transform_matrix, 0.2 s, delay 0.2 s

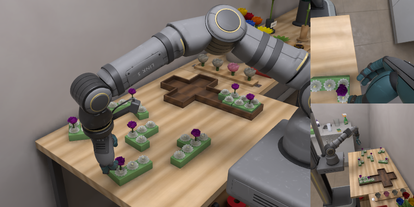R 404 320 126, 43 -63 -64, -36 53 -77, 30, tips 12 18 105, 18 61 106, 4 61 105. Base. Camera -125 756 647, 58 -64 -49, -75 -67 -1
matrix: -0.823 -0.365 0.435 0.404 -0.568 0.526 -0.633 0.320 0.002 -0.768 -0.640 0.126; gripper: 0.030; thumb: 0.012 0.018 0.105; index: 0.018 0.061 0.106; middle: 0.004 0.061 0.105
base: 0.000 0.000 0.000

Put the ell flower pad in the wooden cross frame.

matrix: -0.823 -0.365 0.435 0.409 -0.568 0.526 -0.633 0.313 0.002 -0.768 -0.640 0.109
